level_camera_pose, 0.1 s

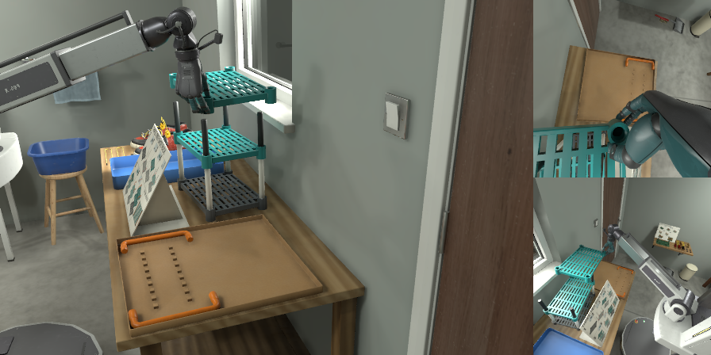R -177 289 1359, 21 73 65, -13 68 -72, 38, tips 14 20 122, 25 74 123, 6 73 122, -8 29 64, -17 31 57. Base. Camera 738, -1 36 93, 100 2 0
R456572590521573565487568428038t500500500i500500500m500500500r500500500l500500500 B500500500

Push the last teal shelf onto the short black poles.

R453573603521573566488568428023t503519495i498490499m500490497r500500499l501500501
